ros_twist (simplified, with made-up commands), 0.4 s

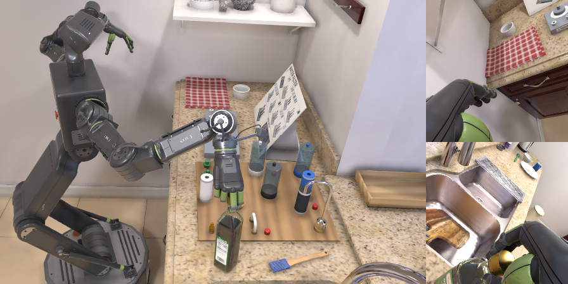R 316 -737 264, 1 -2 -100, -23 -97 1, 17, tips 17 30 124, 26 61 126, 8 63 125, -10 43 56, -22 42 51. L 259 401 252, 0 0 -100, -100 0 0, 96, tips 15 12 123, 21 -106 124, 4 -106 125, -13 -107 122, -28 -104 102. Base. Camera -95 -1439 1022, 36 74 -57, 92 -39 7

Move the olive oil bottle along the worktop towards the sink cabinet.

right_twist: {linear: {x: -0.001, y: 0.001, z: -0.012}, angular: {x: 0.00, y: 0.00, z: 0.00}}
right_gripper: {position: 0.003}
right_thumb: {thumb_x: 0.000, thumb_y: 0.000, thumb_z: 0.000}
right_index: {index_x: 0.000, index_y: 0.000, index_z: 0.000}
right_middle: {middle_x: 0.000, middle_y: 0.000, middle_z: 0.000}
right_ring: {ring_x: 0.000, ring_y: 0.000, ring_z: 0.000}
right_little: {little_x: 0.000, little_y: 0.000, little_z: 0.000}
left_twist: {linear: {x: 0.000, y: 0.000, z: 0.000}, angular: {x: 0.00, y: 0.00, z: 0.00}}
left_gripper: {position: 0.096}
left_thumb: {thumb_x: 0.000, thumb_y: 0.000, thumb_z: 0.000}
left_index: {index_x: 0.000, index_y: 0.000, index_z: 0.000}
left_middle: {middle_x: 0.000, middle_y: 0.000, middle_z: 0.000}
left_ring: {ring_x: 0.000, ring_y: 0.000, ring_z: 0.000}
left_little: {little_x: 0.000, little_y: 0.000, little_z: 0.000}
cmd_vel: {linear: {x: 0.000, y: 0.000}, angular: {z: 0.000}}
